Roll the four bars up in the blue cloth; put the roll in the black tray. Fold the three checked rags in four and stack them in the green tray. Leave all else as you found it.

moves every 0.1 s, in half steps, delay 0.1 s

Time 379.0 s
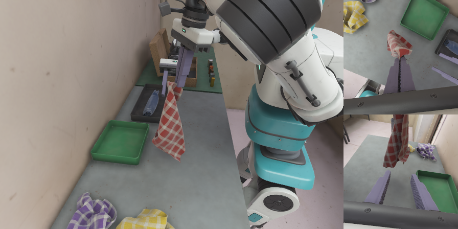C536 R499606420491550414401500511046e569565517 L505574383486599502453492588002e523512307

R503508452500500500496e479498486
R504510444e474496481
R504512442500500500495
R500510444
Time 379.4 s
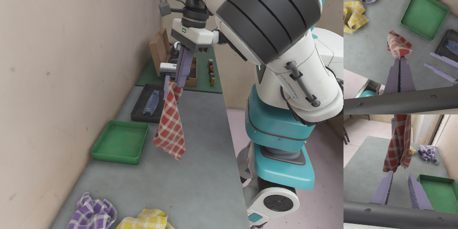C536 R500608410491550414401500510037e565565514 L505574383486599502453492588002e523512307

R500510450
R497508457
R496506463
R496506463
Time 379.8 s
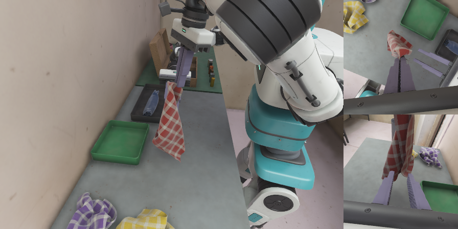C536 R500610399491550414401500511032e559565509 L505574383486599502453492588002e523512307

R496506465
R497506470e482494482
R497504473
R496502481
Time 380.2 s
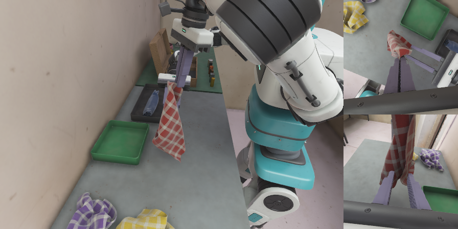C536 R499612392491550414401500510032e555566505 L505574383486599502453492588002e523512307

R497502488
hold
R500500498
hold
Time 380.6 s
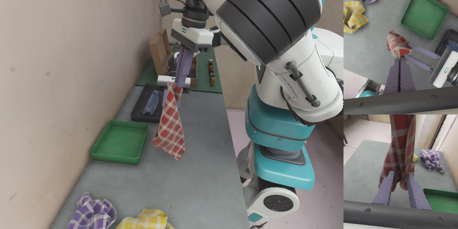C536 R499612389491550414401500511032e553565503 L505574383486599502453492588002e523512307

hold
R500500500500500500491
hold
R500500498
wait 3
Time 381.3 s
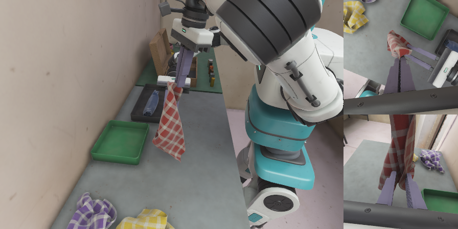C536 R499612389491550414401500511023e553565503 L505574383486599502453492588002e523512307

R500500500500500500491
R500500498
R500500498500500500493
R500500498500500500493
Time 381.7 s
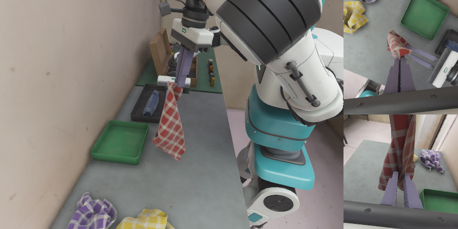C536 R499612388491550414401500511005e553565503 L505574383486599502453492588002e523512307

R500500498500500500495
hold
hold
hold
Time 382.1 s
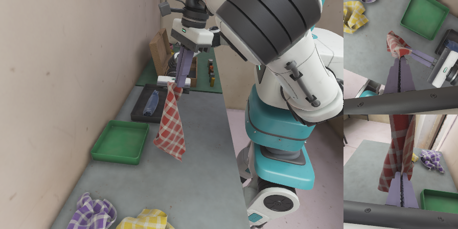C536 R499612388491550414401500511003e553565502 L505574383486599502453492588002e523512307

hold
hold
hold
hold
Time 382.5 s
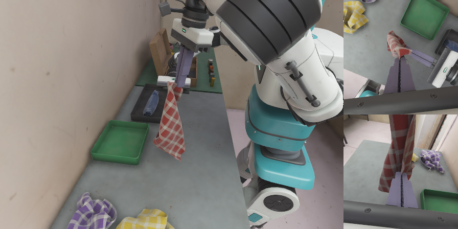C536 R499612388491550414401500511002e553565502 L505574383486599502453492588002e523512307

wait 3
R500498504 L500500500500502500500
R499498508502500500500 L500500500500504500500
R500496514506500499500 L498500498498508500500
R500496518508500499500 L496500496498514500500
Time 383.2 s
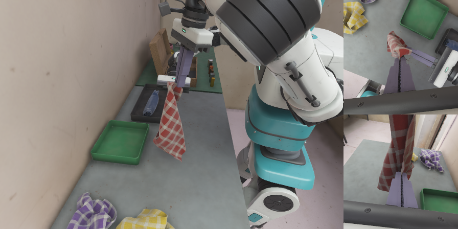C536 R499612389491551414401500511002e553565503 L505574383486599502455492589002e523513307

R499494524510500499500 L496502496498518500500
R499492528512500499500 L497502494496520500500
R498492532514500498500 L495502493496524500500
R498490536516500498500e502458502 L495502493496526500500
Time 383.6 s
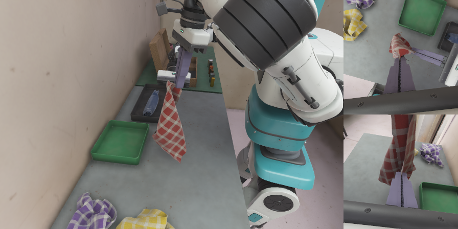C536 R499610395491558419401500511002e554560504 L504574381487599501468494594002e522514306

R498490538516500498500e504454502 L493502493496528500500
R500488538516500498500 L495502493496532500500
R500490536518500498500 L493502491496534498500
R498486536520500498500 L493500491496534498500
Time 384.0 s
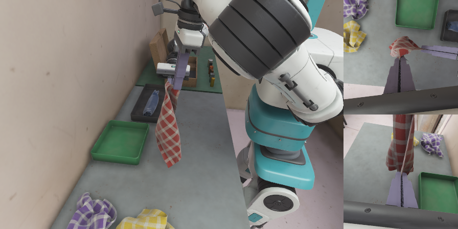C536 R498608403492567427401500511002e555551505 L503574380488599501490497599002e521516305

R500488534518500498500 L493504491496534500500
R500488532518500498500 L493504491496534500500
R501488528518500498500 L493502491496536500500
R502488522518500498500 L493502491496536500500
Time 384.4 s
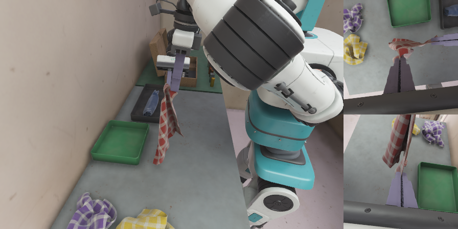C536 R498605410493577437401500511002e556543505 L501575378489599502516500599002e520519304

R502486518518500498500 L493502491496534500500e500504496
R502484518518500498500 L493502493496532500500
R502480516519500496500 L495504493496532500500
R502476516521500496500e497456473 L495504493496530498500
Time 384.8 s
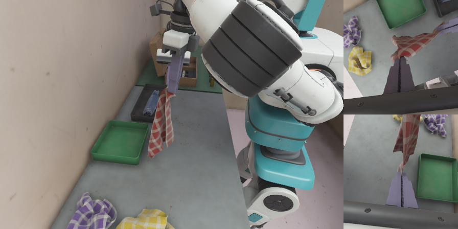C536 R499602414494585448401500511002e556536502 L500576376490600501541503591002e519521303

R500474516522500498500e497452470 L495504493496530498500
R502472514524500499500 L494504495498530498500
R502470514525500497500 L494506495498530498500
R500470514523500496500 L494508495496532498500
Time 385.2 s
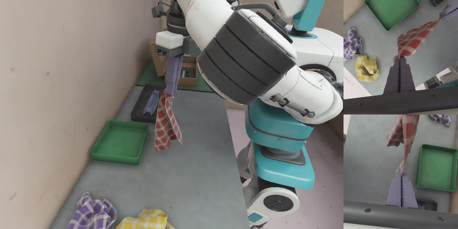C536 R499596418496593463401500511002e555527496 L499577375492600501561504579002e518523302

R500472514523500496500 L492508495496534498500
R503474512522500498500 L492510495498536498500
R503476510520500498500 L495510493498536498500
R501476510518500498500 L495510493498536498500
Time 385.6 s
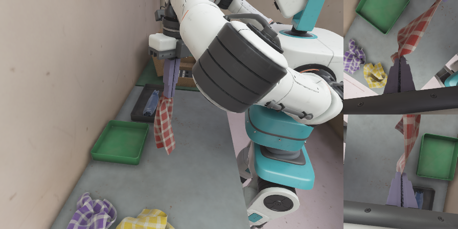C536 R499590421497598479401500511002e554520488 L497579374494600501579504561002e517526302

R501480510514500498500e499476470 L492512495498536498500
R501484506512500499500 L492512495498536498500
R500488504508500499500 L494512495498534498500
R500492502506500499500 L494510495498534498500e498504500
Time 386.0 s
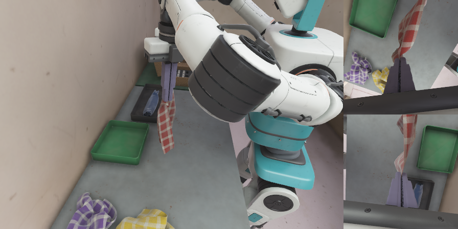C536 R500586422499599490401500511002e554515482 L496581373496600501593503537002e516529301

L494510497498532498500
R500500502 L494510497498528498500
L494508495500526498500
L494506495500524498500
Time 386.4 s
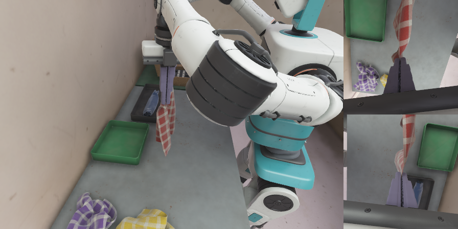C536 R500585423499600492401500511002e554514481 L495583372498600500599502515002e515530301

L496506498500518498500
L498506498498514498500
L498504498498510498500
L500502500500508500500
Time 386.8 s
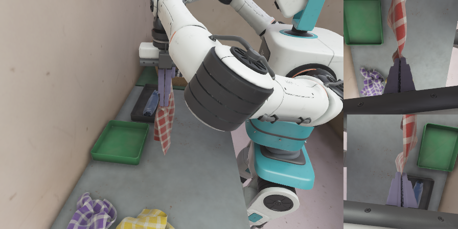C536 R499585423499600491401500511002e554514481 L494585371500600500600500502002e515532301

L500502500
hold
hold
hold
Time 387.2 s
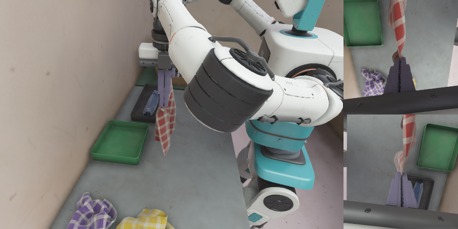C536 R499585423499600491401500511002e554514481 L494585371500600500600500499002e515532301

hold
hold
hold
hold
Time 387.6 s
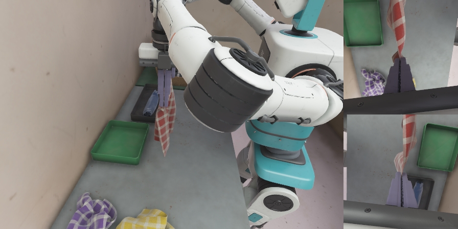C536 R499585423499600491401500511002e554514481 L494585371500600500600500500002e515532301

hold
hold
hold
hold
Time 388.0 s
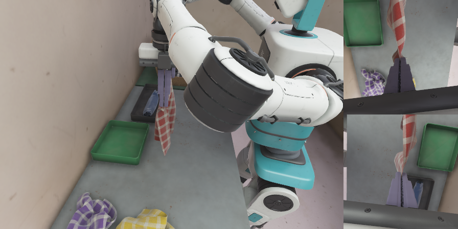C536 R499585423499600491401500511002e554514481 L494585371500600500600500500002e515532301

hold
hold
hold
hold
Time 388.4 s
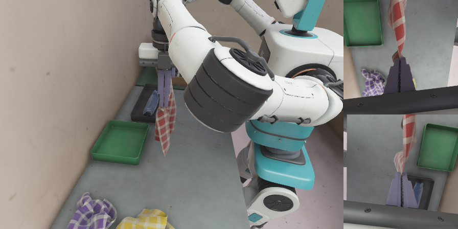C536 R499585423499600491401500511002e554514481 L494585371500600500600500500002e515532301

hold
hold
hold
R500500502 L500500502 B500500501
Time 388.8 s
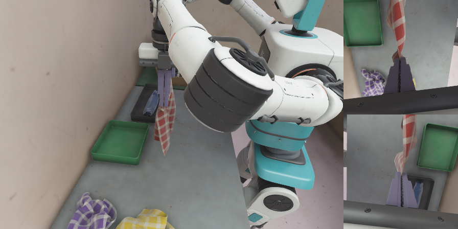C536 R499585423499600491401500511002e554514481 L494585371500600500600500500002e515532301

R497500506 L497500506500502500500 B499500504
R497500508 L493500509 B497500508
R495500509500502500500 L491500511500502500500 B496500511
R494498513500504500500 L489500513500504500500 B495500514
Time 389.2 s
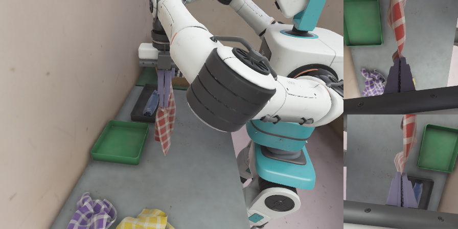C536 R499585422499600491400500510002e553514480 L494585371500600500600500500002e516532300

R492500519500504500500 L484500518500504500500 B494500517
R491500523500506500500 L483500522500504500500 B493500520
R493500525500506500500 L483500526500506500500 B493500521
R495500530500506500500 L481498530500508500500 B493500522
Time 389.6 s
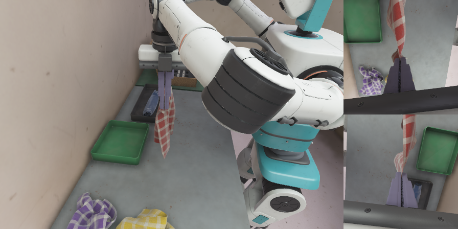C536 R498585419499600491400500509002e552515479 L494585368500600500600500503002e520532299

R494502534500508500500 L478500534500508502500 B493500521
R494500536500508500500 L480500534500508502500 B493500520
R496500534500508500500e512496517 L482500534500508500500 B493500519
R496500532500508500500 L484500532500508500500 B494500517
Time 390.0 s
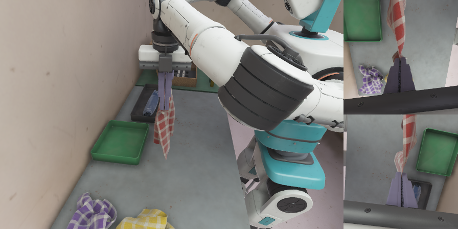C536 R498585419499600491400500508002e551516479 L494585367500600500600500503002e526531300

R497498528500506500500 L487500531500506500500e491492529 B495499514
R499498526500506500500 L489500529502506500500 B497499510
R501500524500506500500 L491500523500506500500 B498500506
R502500518 L494500515500504500500
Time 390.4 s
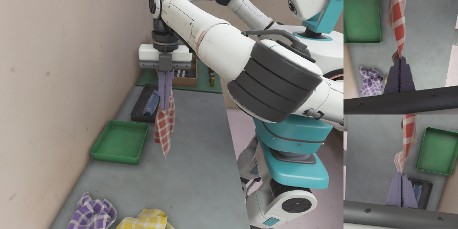C536 R499585420499600491400500509002e551515480 L494585369500600500600500502002e529530303

R503500510500502500500 L497500512500504500500
R503500508502502500500 L499500510
R501500508 L499500506
L500500502
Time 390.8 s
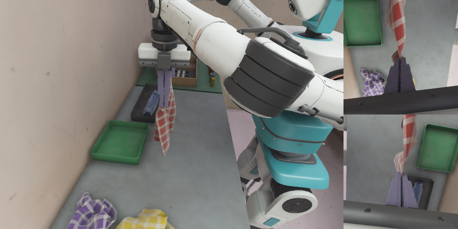C536 R499585423499600492401500511002e552515482 L494585371500600500600500500002e528530306

hold
hold
hold
hold
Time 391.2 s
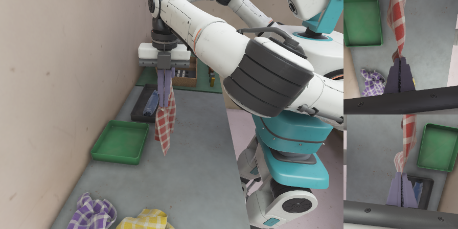C536 R499585423499600492401500511002e552515482 L494585371500600500600500500002e528530306

hold
hold
hold
hold
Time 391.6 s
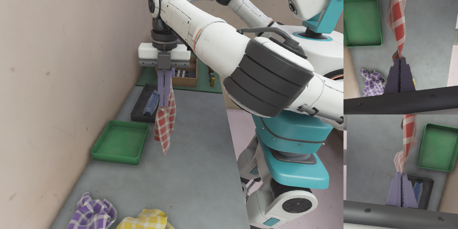C536 R499585423499600492401500511002e552515482 L494585371500600500600500500002e528530306

hold
hold
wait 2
R510500499500500498500 L510500497500500498500
R525500497499500494500 L525500495499500494500
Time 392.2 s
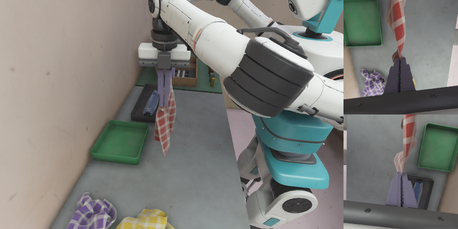C536 R499585423499600492401500511002e552515482 L494585371500600500600500500002e528530306

R545500493497500488500 L543500493497500488500
R561502491498500482500 L559502491498500482500
R576504488498498478500e507498509 L576504486498500478500
R588504488497498475500e509496511 L588506484497500475500
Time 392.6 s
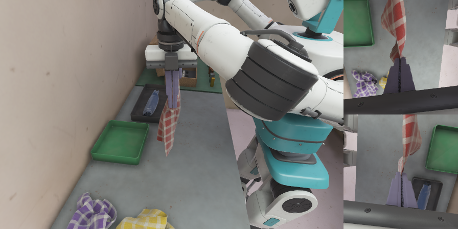C536 R508585421507599491401508510002e553515484 L502585370508600499600492500002e529531304

R596504487497500473500e507502513 L595506482497500473500
R598506487497500472500e505506513 L599506483497500472500
R596508487497498472500e503508512 L597508483497500472500
R592506486497498473500e501510512 L590508484497500473500
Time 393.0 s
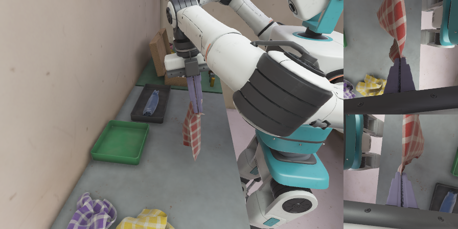C536 R528587418526596489404527509002e555515487 L523586366526596498596473500002e531533298

R582508487497498475500e499510510 L582508487497500475500
R570510490498500480500 L570510488496500479500
R551512494498500484500 L549512491498500484500
R531514495 L531516493499500490500
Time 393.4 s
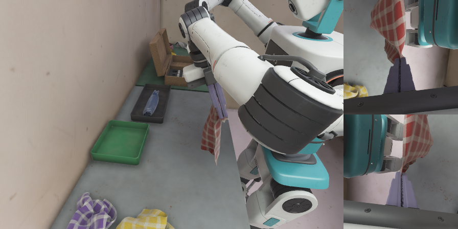C536 R546588416542590487410543508002e555517489 L540588363542590496591458501002e532536295

R506526499 L506526497
R488540503502500502500 L486540500500500502500
R471554505501500506500e485516494 L472554503501500506500e494514503
R463562504501500508500e485516492 L465562504501500510500
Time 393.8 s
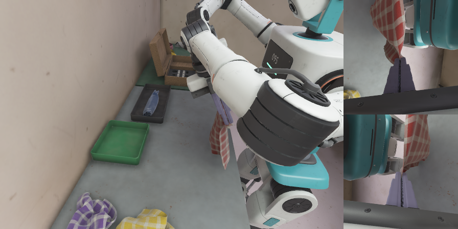C536 R549594415544589487411546508002e553520489 L543594363546589495589454501002e531539294

R459562506501500508500e483520492 L461562504501500510500
R457558505501500510500e483522492 L457560505501502510500
R453558505501500510500e483522492 L451560505501500510500
R449560506501500510500e481524488 L447560504501500510500
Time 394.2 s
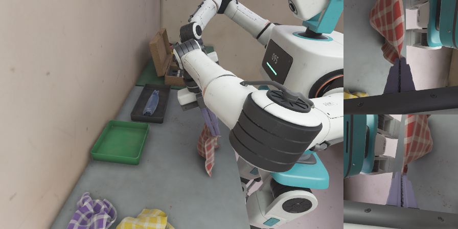C536 R541607416540591488409541508002e549525487 L535607364540591496591460500002e529543295

R443560508501502510500e481526488 L445560506501500510500
R441560507501502512500e481526486 L441560506501500512500
R441560507501500512500 L439560505501500512500
R439560507503500510500 L437560507501500510500
